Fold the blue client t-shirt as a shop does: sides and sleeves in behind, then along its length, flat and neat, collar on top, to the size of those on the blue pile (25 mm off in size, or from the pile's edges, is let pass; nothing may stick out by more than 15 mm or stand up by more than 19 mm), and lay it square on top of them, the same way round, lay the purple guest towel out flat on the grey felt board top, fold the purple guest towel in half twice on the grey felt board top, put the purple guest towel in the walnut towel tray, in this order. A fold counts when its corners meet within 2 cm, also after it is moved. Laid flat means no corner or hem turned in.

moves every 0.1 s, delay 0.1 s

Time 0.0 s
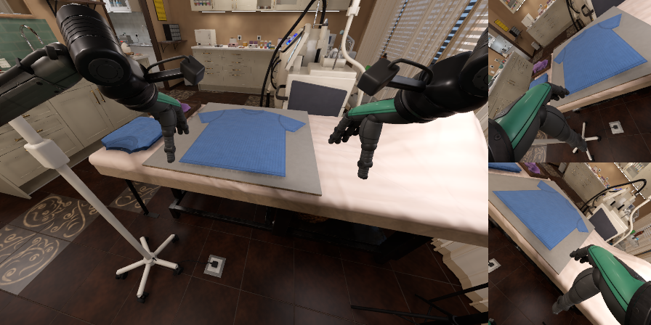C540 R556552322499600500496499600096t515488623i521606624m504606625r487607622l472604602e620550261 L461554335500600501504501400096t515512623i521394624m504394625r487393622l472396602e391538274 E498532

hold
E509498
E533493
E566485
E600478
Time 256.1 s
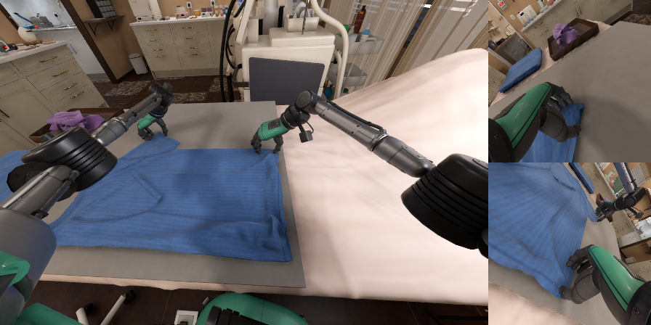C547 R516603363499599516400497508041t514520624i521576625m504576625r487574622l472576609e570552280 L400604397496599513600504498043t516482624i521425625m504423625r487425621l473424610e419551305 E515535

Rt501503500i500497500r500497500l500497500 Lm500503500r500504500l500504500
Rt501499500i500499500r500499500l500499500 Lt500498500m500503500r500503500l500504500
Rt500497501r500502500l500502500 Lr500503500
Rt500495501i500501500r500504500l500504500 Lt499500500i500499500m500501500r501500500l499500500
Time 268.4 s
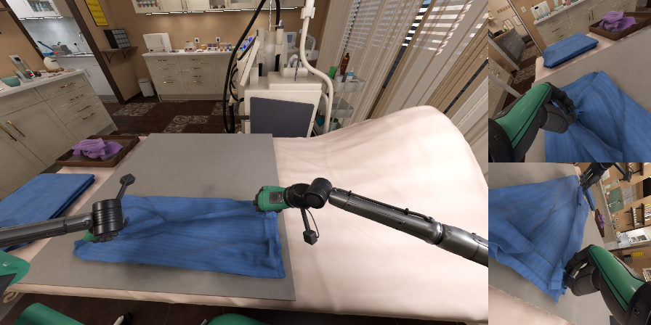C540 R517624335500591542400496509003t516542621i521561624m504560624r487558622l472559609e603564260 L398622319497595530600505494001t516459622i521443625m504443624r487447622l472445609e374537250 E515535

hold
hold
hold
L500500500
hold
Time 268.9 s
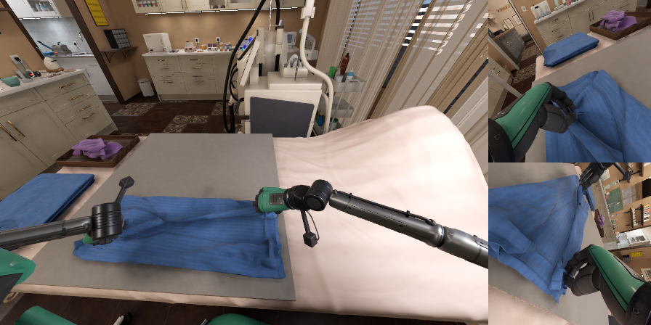C540 R517624334500590543400496509003t516542621i521561624m504560624r487558622l472559609e603565260 L398622318497595531600505494001t516459622i521443625m504443624r487447622l472445609e374536250 E515535

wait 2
R500498502501500500500 L500495502
R500496504 L500491506
R501494506503500500500 L500485510
R501492508504500499500 L501481513499500500500
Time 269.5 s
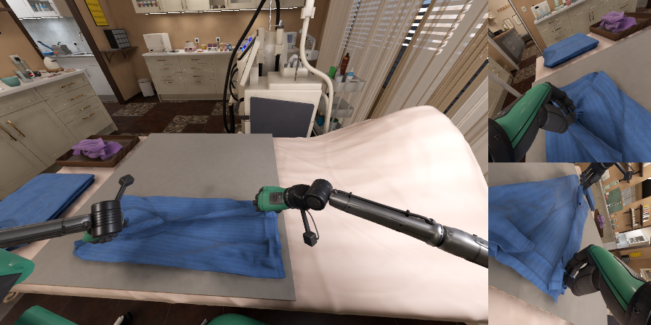C540 R517624335500590544400495509003t516542621i521561624m504560624r487558622l472559609e603564260 L398621319497595531600505494001t516459622i521443625m504443624r487447622l472445609e374536250 E515535

R501491511505500499500 L501477517498500500500
R500490513505500500500 L501475521
R501490514506500500500 L501475524498500500500
R501491514506500500500 L502476525
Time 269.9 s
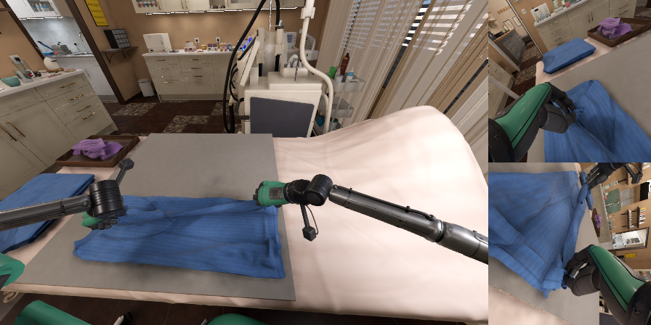C540 R517620340500587549400496508003t516542621i521561624m504560624r487558622l472559609e603564261 L398612326497596529600505494001t516459622i521443625m504443624r487447622l472445609e374536251 E515535

R501493514506500500500 L502479527498500501500
R501494515506500499500 L502481528
R501494516 L502483530
R501495516502500500500e495494508 L502484530
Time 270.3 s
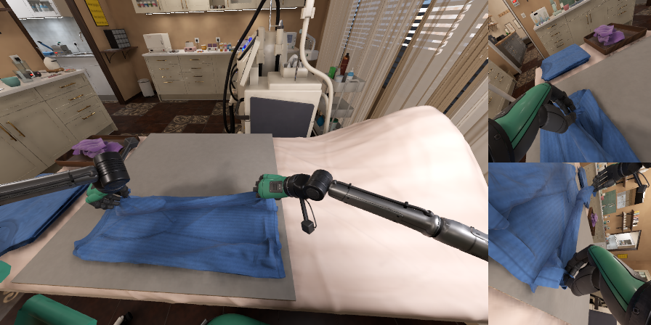C540 R518617346501582557400496508003t516542621i521561624m504560624r487558622l472559609e602563262 L399603337496596526600506494001t516459622i521443625m504443624r487447622l472445609e375537258 E515535

R502496516 L502486530
R501497516 L502487531
R501497516 L502489532
R501497515 L502490532
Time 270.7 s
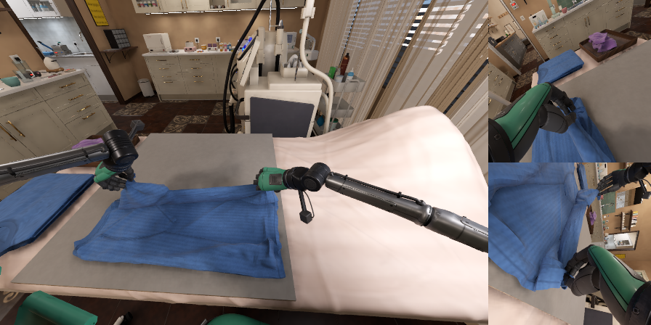C540 R518615353501581558400495508003t516542621i521560624m504560624r487558622l472559609e599562265 L400597349496596526600505494001t516459622i521443625m504443624r487447622l472445609e378538268 E515535

R501498514 L501492529
R501499512 L501494525
R501500509 L501496519
R501500506 L501498513
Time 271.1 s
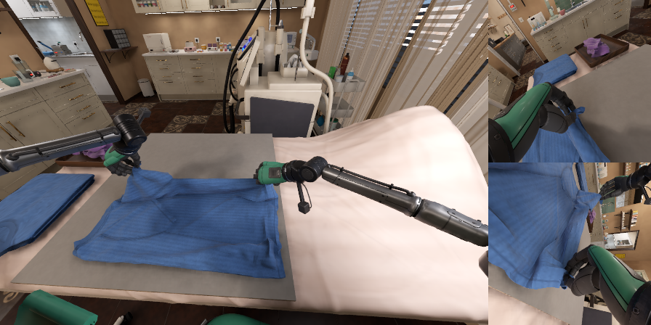C540 R519614359501581558400495508003t516542621i521560624m504560624r487558622l472559609e596561268 L401594362496596526600505494001t516459622i521443625m504443624r487447622l472445609e382538276 E515535

L501499507
R500499500 L500499502
hold
hold
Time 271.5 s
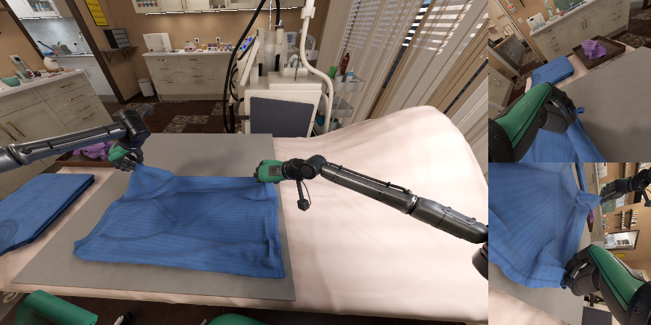C540 R519614360501581558400495508003t516542621i521560624m504560624r487558622l472559609e595562269 L401593365496596526600505494001t516459622i521443625m504443624r487447622l472445609e383538279 E515535

hold
hold
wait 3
R500500498 L500501496
R500500496501500500500 L500502491
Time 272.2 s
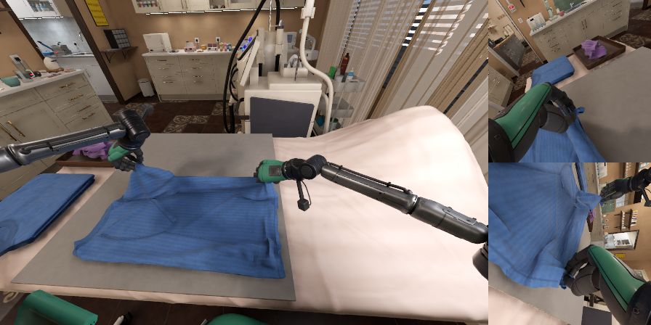C540 R519614360501581558400495508003t516542621i521560624m504560624r487558622l472559609e595561269 L401593365496596527600505494001t516459622i521443625m504443624r487447622l472445609e383538279 E515535

R500501493502500500500 L499504485502500500500
R500501491503500500500 L498506480
R500502489504500499500 L498509476503500499500
R499503489505500499500 L499511475503500499500
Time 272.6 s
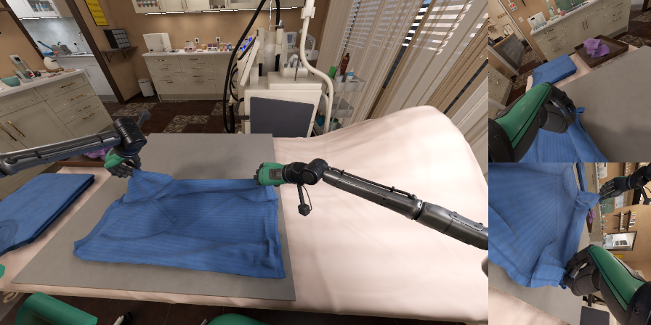C540 R519615358501579561400495508003t516542621i521560624m504560624r487558622l472559609e597562267 L401596359496596529600506494001t516459622i521443625m504443624r487447622l472445609e381538275 E515535

R499504488505500500500 L499513474503500500500
R499504488504500500500 L498514474503500500500
R499504488503500500500 L498516475
R499504488503500500500 L499517476502500499500
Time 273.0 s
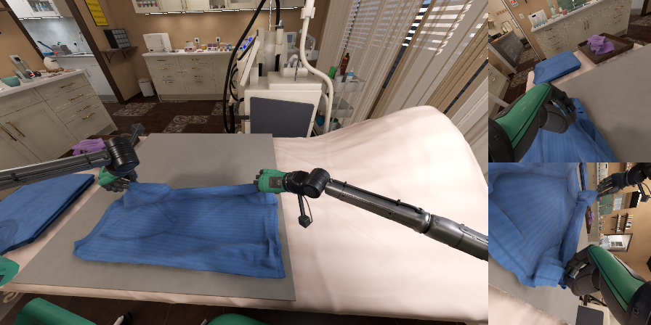C540 R518616353502575566400496507003t516542621i521560624m504560624r487558622l472559609e600564263 L400601348497594533600505494001t516459622i521443625m504443624r487447622l472445609e377538266 E515535

R499505488e505503493 L499518477501500500500
R500506489e503500497 L499518479e497502487
R500506490e503504494 L498520480
R499507490 L499521481
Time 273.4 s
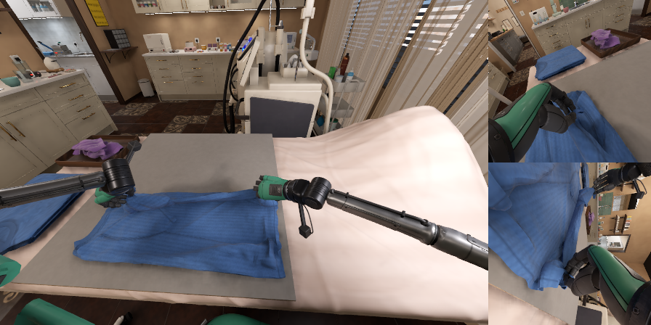C540 R518619348502574567400496507003t516542621i521560624m504560624r487558622l472559609e602566260 L399609339497594534600505494001t516459622i521443625m504443624r487447622l472445609e375537260 E515535

R499507490 L499522481
R500508491 L499522482
R500507492 L499521484
R499507492 L499518487
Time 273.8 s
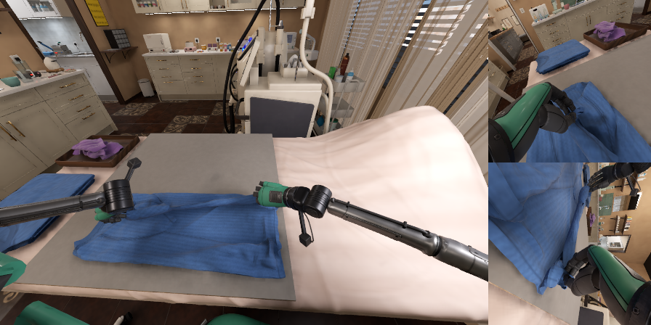C540 R518622345502574567400495508003t516542621i521560624m504560624r487558622l472559609e603569258 L399618332497594534600505494001t516459622i521443625m504443624r487447622l472445609e375538257 E515535

R499505494 L499514491
R500503496 L500509494
L500505496
hold
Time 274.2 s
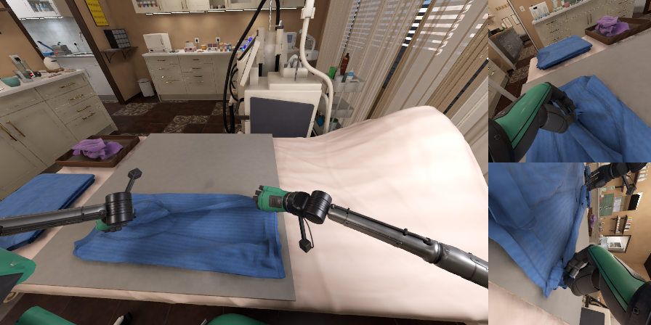C540 R518624342502574567400495507003t516542621i521560624m504560624r487558622l472559609e603570256 L399624328497594534600505494001t516459622i521443625m504443624r487447622l472445609e375538258 E515535

R500500500
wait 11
L500500499
Lt500494498
R500500499 L500501499t500495499i499504499
Rt500503499m500499500 L500501499t500496499m500501500r500499500l500499500
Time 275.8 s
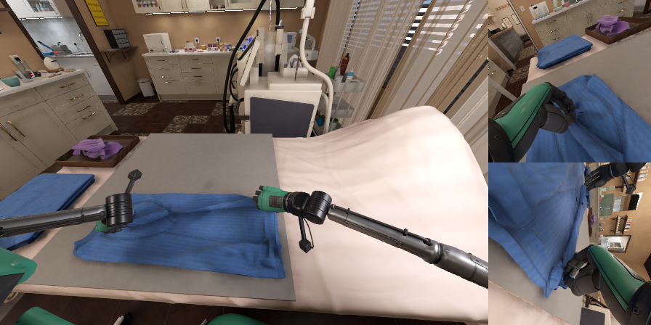C540 R518624342502574567400495507003t516542621i521560624m504560624r487558622l472559609e603571256 L399624328497594534600505494001t516459622i521443625m504443624r487447622l472445609e375538258 E515535

R500500499t500502500i500496499 L500500498t499500500i500501499m500500501r500497500l500496500
R500499499t500501500i500497499m500499500 Lt499507501i500497500m500497500r500493500l500493500
Rt500497501i500499500m500501500r500502500l500502500 L499500498t499506501i500498500m500499500r500495500l500495500
R500500499t499489502i500504501m500504501r500507500l500507500 L500500498t499509502i500494501m500495500r500493500l500493500
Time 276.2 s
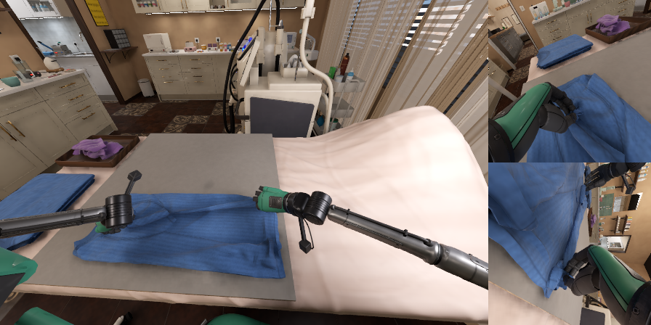C540 R518624342502574567400495507004t516541622i521560624m504560624r487558622l472559609e603571256 L399624327497594534600505494004t516461623i521443625m504442625r487444622l472442609e375538257 E515535

R500500498t499491502i500503501m500502501r500505500l500505500 L500500498t500503501i500498500m500498500r500498500l500497500
Rt500489502i500506501m500506501r500507500l500507500 L500499498t500505500i500495500m500495500r500495500l500495500
Rt500496500i500502500m500501500r500502500l500502500 L500500498t500501500i500499500m500499500r500499500l500499500
R500500499t500494500i500505500m500505500r500505500l500505500 L500500498t500505500i500495500m500495500r500495500l500495500
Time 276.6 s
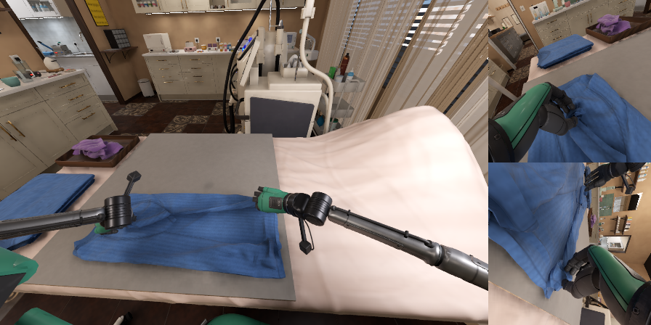C540 R518624341502574567400495507018t515531624i521564625m504564626r487564622l472566610e603571255 L399624326497594534600505494015t515468624i521438625m504438625r487438622l472435609e375538257 E515535

Rt500499500i500501500m500501500r500501500l500501500 Lt500501500i500499500m500499500r500499500l500499500
R500499499t500495500i500504500m500505500r500505500l500505500 L500499498t500505500i500495500m500495500r500495500l500495500
R500499499t500499500i500501500m500501500r500501500l500501500 Lt500501500i500499500m500499500r500499500l500499500
R500499498t500495500i500505500m500505500r500505500l500505500 L500499498t500505500i500495500m500495500r500495500l500495500
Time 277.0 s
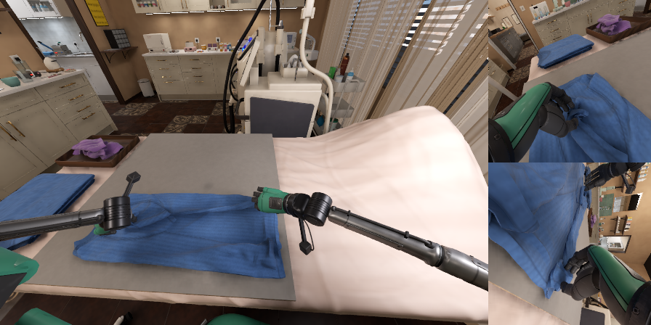C540 R518624341502574567400495507026t515526624i521567625m504568626r487568622l472570610e604571255 L399624326497594534600505494022t515472624i521434625m504434625r487434622l472432609e375537256 E515535

Rt500499500i500502500m500501500r500501500l500501500 L500499498t500501500i500499500m500499500r500499500l500499500
R500499498t500495500i500505500m500505500r500505500l500505500 L500498498t500506500i500495500m500495500r500495500l500495500
Rt500499500i500501500m500501500r500501500l500501500 L500498498t500501500i500499500m500499500r500499500l500499500
R500499498t500495500i500505500m500505500r500505500l500505500 L500499497t500506500i500495500m500494500r500494500l500494500
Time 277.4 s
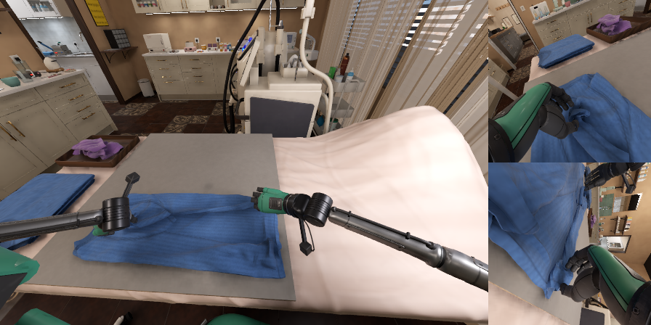C540 R518624341502574567400496507034t515523624i521572625m504571626r487572622l472574610e604571255 L399624325497594534600505494030t515476624i521430625m504431625r487430622l472428609e374537256 E515535

R500499498t500499500i500501500m500501500r500501500l500501500 L500499497t501501500i500499500m500499500r500499500l501499500
R500499498t500494500i500505500m500505500r500505500l500505500 L500498498t501506500i500495500m500495500r500494500l501495500
R500499498t500499500i500501500m500501500r500501500l500502500 L500498498t500501500i500499500m500499500r500500499l501500500
Rt500495500i500505500m500505500r500505500l501505499 L500499498t500505500i500495500m500495500r500495500l500495500
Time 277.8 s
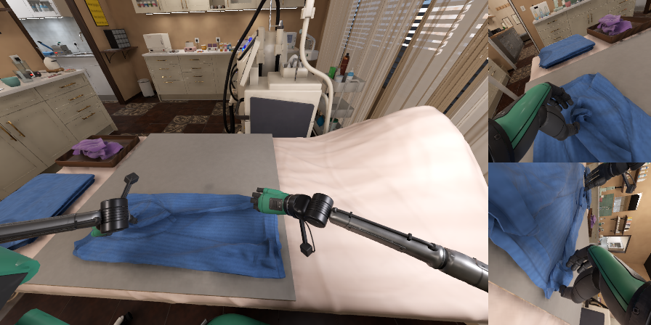C540 R518623340502574567400495508041t515519624i521575625m504575626r487576622l472577610e604571254 L398623324497594534600505494038t515480624i521427625m504426625r487426622l473424609e374537255 E515535

R500499499t501500500i500501500m500501500r500501500l501502500 L500499498t500501500i500499500m500499500r501500500l500499500
R500499499t500495500i500505500m500505500r500505500l500505500 L500499498t500504500i500496500m500496500r500496500l500496500
R500499499l500503500
Rt500496500 L499499499
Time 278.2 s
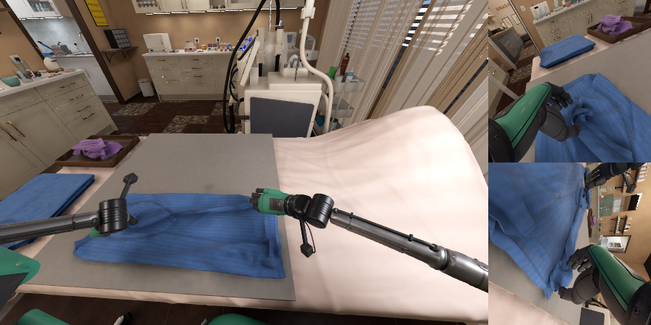C540 R518623339502574567400495507048t515516624i521579625m504579626r487580622l473583610e604571254 L399623323497594534600505494045t515483624i521423625m504423625r488423622l473420609e374537254 E515535

Lr500499500
hold
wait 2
R500495500499501501500 L500495500499502501500
R500489500496502502500 L500489501498505501500
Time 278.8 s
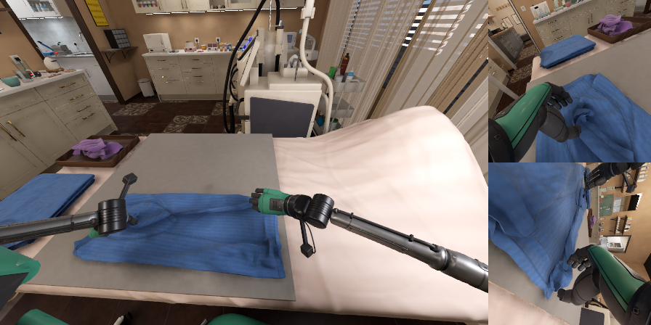C540 R518623339502574567400495507055t515512624i521582625m504582626r487582622l473584609e604571254 L398623323497594534600505494050t515486624i521421625m504420625r487420622l473418609e374536253 E515535

R500482501493504504500 L500482504496508502500
R501478503491506505500 L500478507494510503500
R501478505489508506500 L500479512492513504500
R500481505488510507500t500501500i500499500m500499500r500499500l500499500 L500484515492515505500t500499500r500501500l500501500
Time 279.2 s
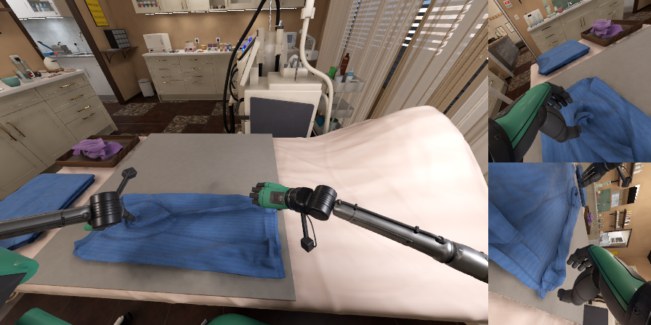C540 R518617339501580561401491513055t515512624i521582625m504582626r487582622l473584609e605568255 L398616324497596529598508483050t515486624i521421625m504420625r487420622l473418609e374535250 E515535

R499488505489511506500 L500491512494517504500i500501500m500501500
R499495504491512505500r500498500l500499500 L500497508496518502500t500498500i500502500m500502500r500502500l500502500
R499498503492512504500t500501500i500499500m500499500 L499499505497518501500t500496500m500501500e500498486
R498498503493513503500t500501500i500498500m500498500l500499500 L499499505497518502500t500498500i500502500m500502500r500502500e500499487
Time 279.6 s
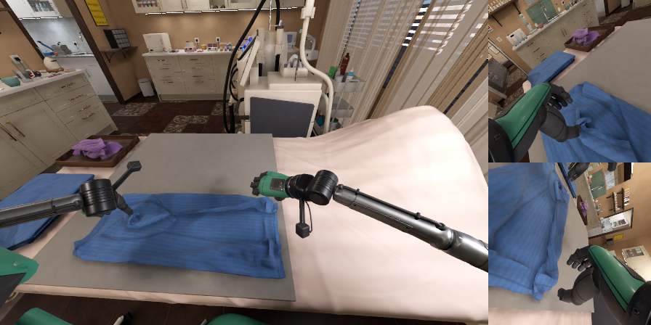C540 R518612341502588547406486530053t515513624i521581625m504581626r487581622l473583609e604568257 L398612329498598521591510460048t515485624i521422625m504421625r487421622l473420609e374534247 E515535

R498497504493513503500t500505500i500498500r500499500 L500499506497519502500t500498500m500501500l500501500
R498498504493512503500t500502500i500498500m500498500r500498500l500498500 L500500507497519501500t500493499i500504500m500502500r500502500l500502500
R498498505493512503500t500504500i500498500r500499500l500499500 L500500508497518501500t500499500i500500501m501500500
R497499505493513503500t500499500i500499500r500498500l500498500 L500500507497518501500t500496500i500502500m500502500r500502500l500502500
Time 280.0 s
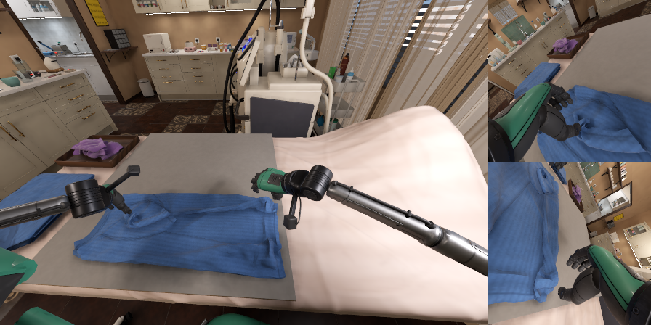C540 R517611342505593537413486548048t515516624i521579625m504579626r487580622l473582609e601570259 L398612331500599516577510437042t515481624i521424625m504423625r487423622l473421609e373532242 E515535

R497499505493513504500t500499500i500499500m500499500r500499500l500499500 L501500508497519501500t500502500
R497499505493512504500t500501500r500498500l500498500 L500500508497519501500t500498500i500503499m500501500r500502500l500502500
R497498506493512503500t500506499i500497499m500498499l500499500 L500500509497518501500t500494499i500505499m500501500
R497498507492512503500t500502500i500498500m500498500l500499500e490499510 L500500509497518502500t500501500i500499500r500502500l500502500
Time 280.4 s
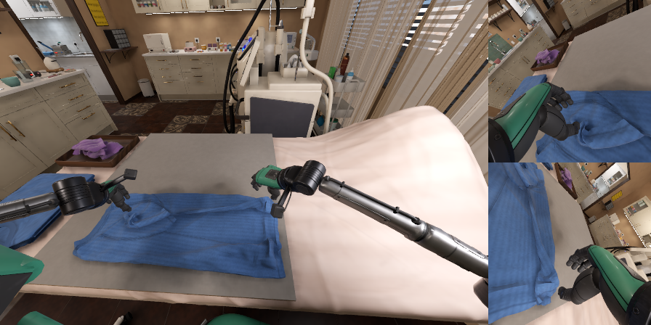C540 R516611343505597525424487564047t515516624i521578625m504578626r487578622l473580609e597572262 L398612334502599511557508418038t515479624i521426625m504425625r487425622l473423609e374530240 E515535

R497499507492513503500t500503500i500498500m500498500r500499500l500499500e490498509 L501501510497518502500t500498500i500501500m500502500r500502500
R496499506493512503500t500499500r500498500l500498500 L501501510497518501500t500501501i500500501r500502500l500502500
R496499506493512503500 L501500510497519501500i500500501m499500500
R496500506493512504500 L501501509497519501500t500495499i500503500m500502500r500502500l500502500
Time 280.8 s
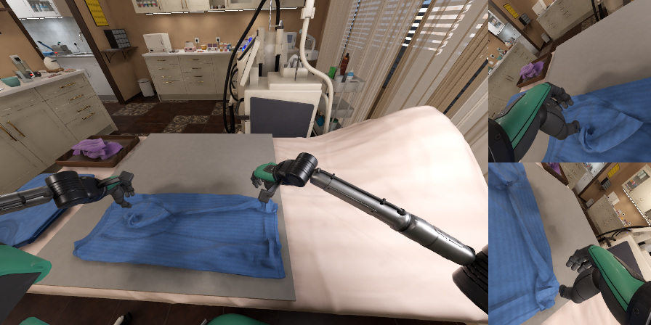C540 R514611346504599514438492578041t515520624i521575625m504576625r487577622l472578609e592572265 L399613338502600506533505406034t515476624i521428625m504426625r487428622l473425609e374529242 E515535

R497499507494512503500i500499500m500499500 L501500509497517501500t500499500i500502500m500504500
R498499506494510502500i500501500r500499500l500499500 L501500509498514501500t500496499i500503499m500501500l500502500
R498499504496507502500t500504500i500498500m500499500 L500501507499511501500t500502500i500501500m500501500
R499500502497505502500t500501500i500499500 L500501504499508501500m500502500
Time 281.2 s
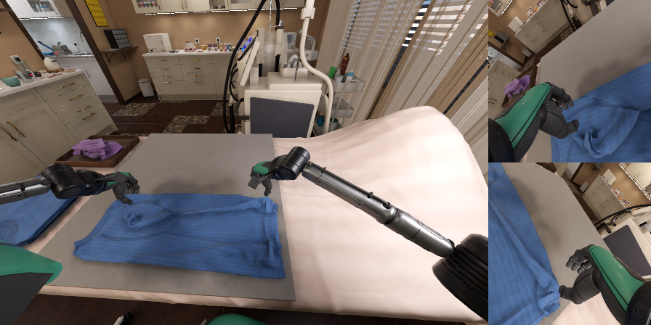C540 R513611348501600503452498587042t515519624i521575625m504575625r487575622l472577609e587572268 L399613342501600501510501400029t515474624i521430625m504429625r487430622l473428609e374528245 E515535

R499500501t500503500i500498500m500499500 Lm500502500
Rt500499500i500501500 L501499500
Ri500501500
hold
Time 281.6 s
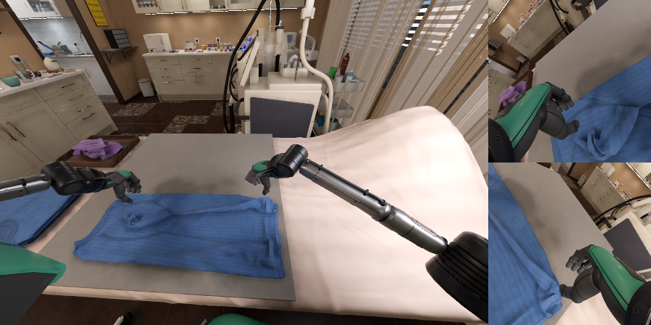C540 R512611349499600500456499590039t515520624i521574625m504574625r487575622l472577609e586572269 L399613343500600500502500400030t515476624i521431625m504431625r487430622l473428609e374528247 E515535

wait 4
L499500500
hold
L500500499
hold
L500501499t500499500i500501500r500501500
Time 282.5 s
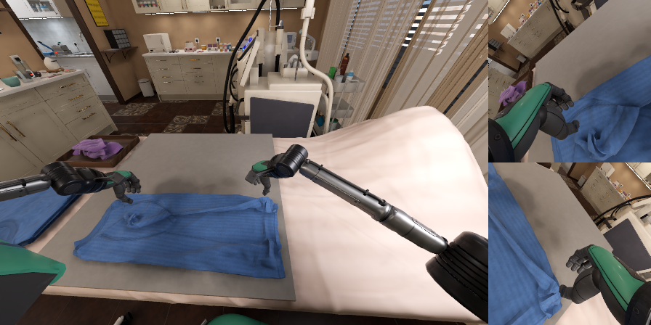C540 R512611349499600501455499589040t515520624i521575625m504574625r487575622l472577609e586572269 L399614343500600500503500400030t515476624i521431625m504431625r487430622l473428609e374528246 E515535

L501504500500501500500t500494499i500504499m500501499
L502508500500502500500t500500501i500501500m500499500r500503500l500502500e500505503
L502512499500502500500t500497500i500502500m500501500r500502500e500506504
L502515499500503500500t500501501m500501501r500502500e500505506
